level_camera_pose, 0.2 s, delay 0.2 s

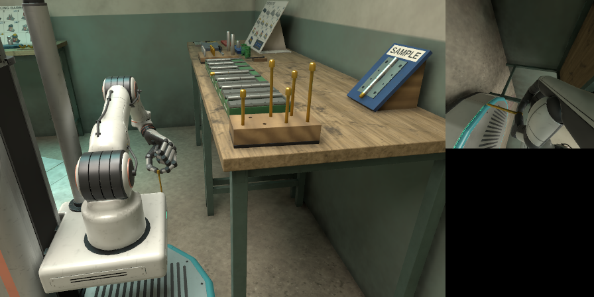R -278 650 1134, -12 55 -82, 99 -2 -16, 0, tips 25 52 155, 26 79 157, 9 63 91, -15 60 81, -31 59 74. Base. Camera 1118, -1 43 90, 100 2 0
R431663534488555418599498484000t500500500i500500500m500500500r500500500l500500500 B500500500

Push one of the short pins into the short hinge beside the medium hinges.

R430653533488555418599498484000t500503498i500496498l501500500
